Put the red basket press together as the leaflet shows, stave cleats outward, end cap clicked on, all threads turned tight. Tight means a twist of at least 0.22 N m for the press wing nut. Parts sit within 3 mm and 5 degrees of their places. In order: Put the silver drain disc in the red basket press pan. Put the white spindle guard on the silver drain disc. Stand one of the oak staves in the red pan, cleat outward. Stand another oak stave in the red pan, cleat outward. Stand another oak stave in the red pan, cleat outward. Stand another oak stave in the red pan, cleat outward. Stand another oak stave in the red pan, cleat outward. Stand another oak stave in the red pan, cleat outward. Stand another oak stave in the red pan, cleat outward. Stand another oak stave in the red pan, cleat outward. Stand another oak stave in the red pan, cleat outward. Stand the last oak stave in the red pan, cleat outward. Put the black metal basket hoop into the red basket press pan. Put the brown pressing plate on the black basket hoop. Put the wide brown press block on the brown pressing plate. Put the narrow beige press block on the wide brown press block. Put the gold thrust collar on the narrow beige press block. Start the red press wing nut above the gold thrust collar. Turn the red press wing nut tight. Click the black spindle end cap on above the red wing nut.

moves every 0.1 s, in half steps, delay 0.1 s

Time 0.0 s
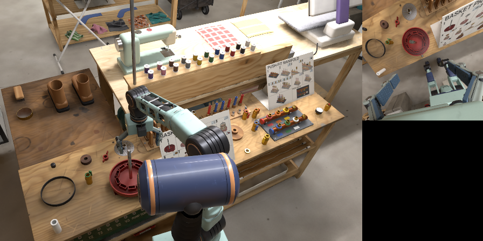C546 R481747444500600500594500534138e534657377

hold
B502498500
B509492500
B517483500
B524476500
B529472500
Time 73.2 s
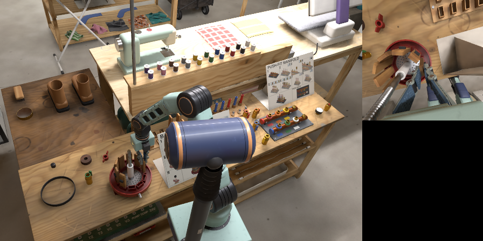C546 R481805472500600500587500549013e529671436

hold
hold
hold
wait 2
R500466500
R499434506
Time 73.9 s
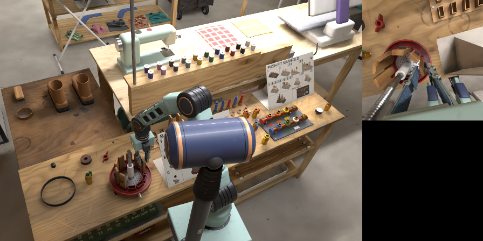C546 R481805472500600500587500549026e529671436

R497420527
R491430554
R485462590
R484496615
R485514631
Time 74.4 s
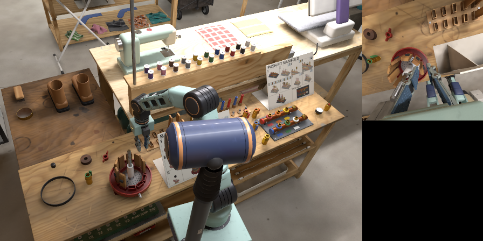C546 R480788483500600500587500549026e533669435

R490518628
R508520627
R524522624
R546520620
R562520611
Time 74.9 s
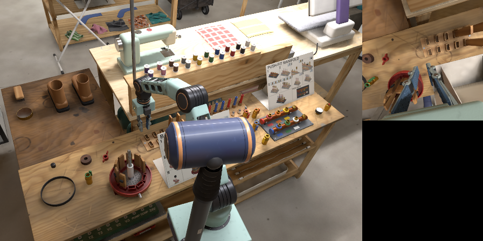C546 R480793518501600499587500549026e528686456

R581518599
R591518588
R596516583502500502500
R593520577502500502503
R573538558
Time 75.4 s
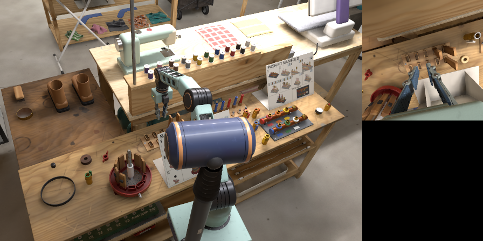C546 R505798547500600500587501549026e539702472

R547556536
R520560519
R505554505502500500471
R500532500
hold
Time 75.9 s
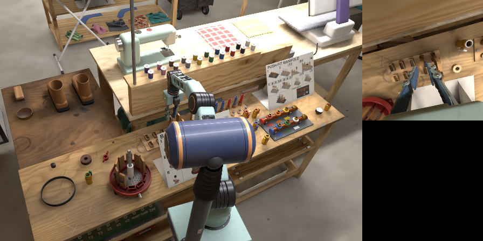C546 R514811554499600500587501549029e541710476

hold
hold
hold
hold
hold
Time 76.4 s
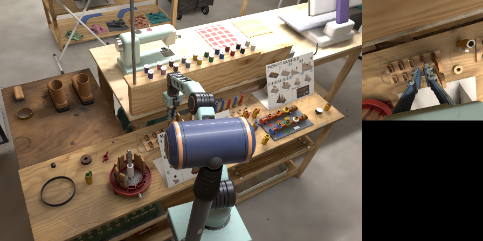C546 R514812554499600500587500549011e541710476

R498466498
R495434493500502500500
R478420465500508500500
R458430434500514500500e494422454
R444438414500518498500
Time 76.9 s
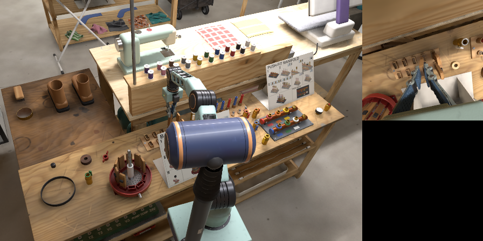C546 R512801550499600501588501547011e541702472

R440444405498520498500
R439448399496522501500
R443448398498522500500
R447448396498522500500
R453448393498522500500
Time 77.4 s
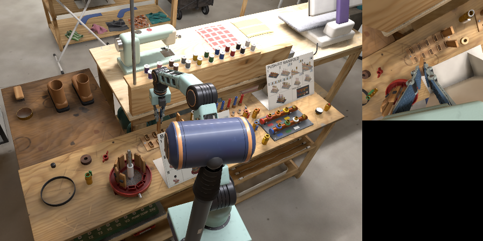C546 R496785525500600501596500529011e537681454

R462448391498522500500
R470446386498522500500
R477446384496522501500
R484450385496522499500
R488456384498520498500
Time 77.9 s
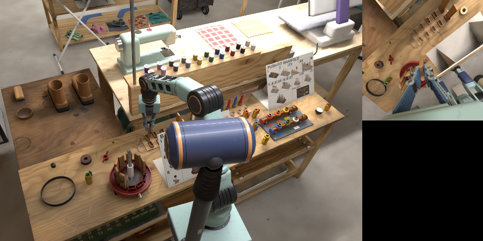C546 R486771494499600502600501508011e537666431

R490466384498520500500
R493502394498520500500
R494542412498516500500
R495574446498510498500
R498590476
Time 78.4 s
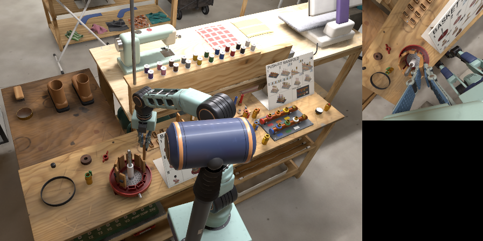C546 R484769465500600502600501490011e543659413

R499596492
R502590498
R502574500500500502500
R500556500
R500530500
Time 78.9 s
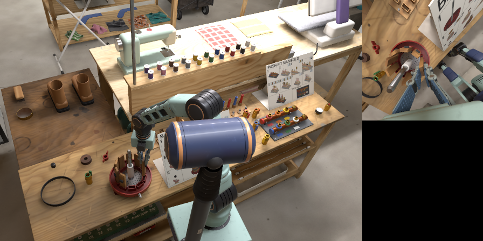C546 R483793461500600500599500488011e534663422

hold
hold
hold
R498508500
R498516500
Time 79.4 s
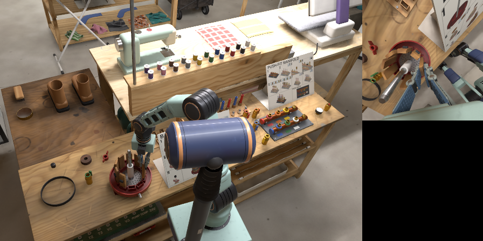C546 R484797461500600500599500488011e533664424

R498518500500500498500
R500516500
R500518500500500500500
R502520500
R500522500
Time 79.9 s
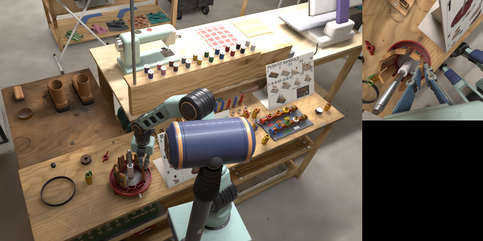C546 R483801461501600500599499488011e530666427

R500520500
R500512500
hold
hold
R500500500500500500515
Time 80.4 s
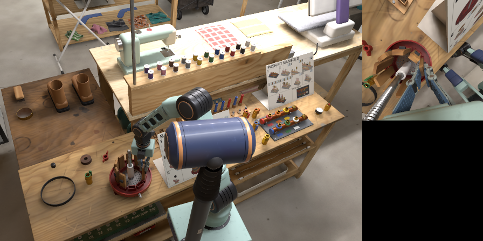C546 R483805461500600500599500488011e528668429

hold
hold
hold
hold
hold
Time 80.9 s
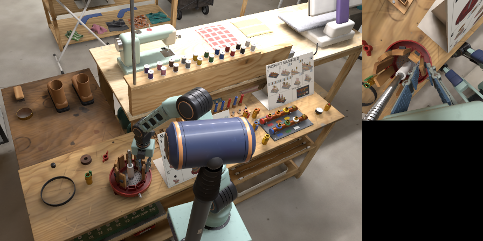C546 R483805461500600500599500488026e528668429

R500468500
R500432500
R500412500
R501408504
R506404513498498500500
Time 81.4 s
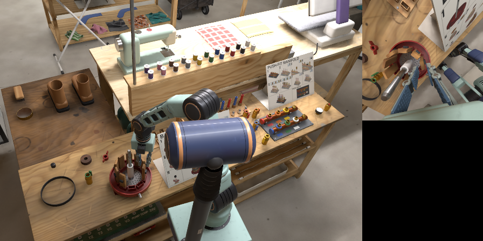C546 R483793461500600500599500488026e534663422

R515404526498494500500
R527412548500490498500
R537424569500486498500
R548446589498482500500
R557466604500480500500
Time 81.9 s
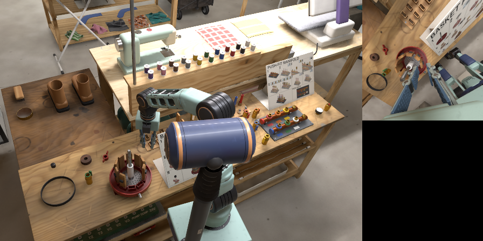C546 R489768471500600500600500496026e543659415

R562484611500478498500
R562498611500476498500
R562514611500476500500
R562526609502478500500
R559540605502478500500
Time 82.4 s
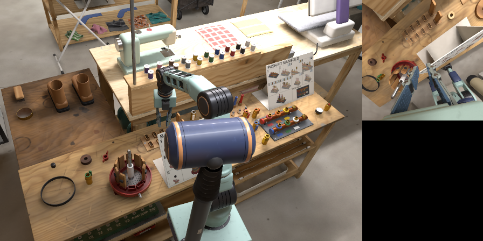C546 R505765501500600499599501517026e544663429

R557550604502478500500e514544581
R554560600502480500500
R554566596502480502500
R551570594504480501500
R549574591504482499500
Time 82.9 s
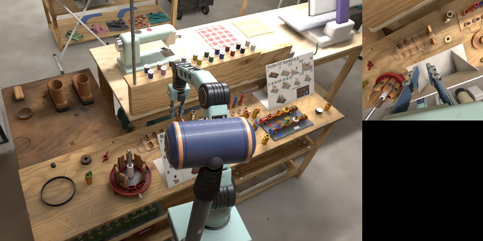C546 R521778528499600499593501536026e547677452

R540578576502484500500
R531584560502488500500
R519584537504494501500
R507580517504496501500
R501568504
